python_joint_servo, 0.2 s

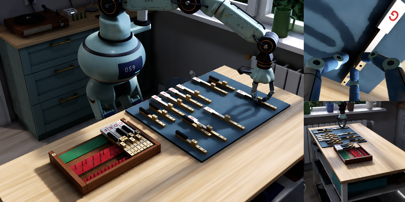R joints -22 71 44 -3 61 -67, 628 257 42, 0 -1 -100, 1 100 -1, 26, tips 0 -21 147, 18 11 147, -18 11 146. Torso joints 307. Base. Camera 1322 -957 837, -64 56 -52, 66 75 -1
arm.servo_j([-0.379, 1.236, 0.760, -0.046, 1.061, -1.162])
arm.gripper.move(0.026)
arm.move_thumb(0.000, -0.021, 0.147)
arm.move_index(0.018, 0.011, 0.147)
arm.move_middle(-0.018, 0.011, 0.146)
torso.move(0.307)
base.move(0.000, 0.000, 0.000)

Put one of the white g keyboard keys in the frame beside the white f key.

arm.servo_j([-0.379, 1.240, 0.757, -0.046, 1.059, -1.162])
arm.gripper.move(0.019)
arm.move_thumb(0.000, -0.016, 0.147)
arm.move_index(0.017, 0.010, 0.147)
arm.move_middle(-0.014, 0.009, 0.146)
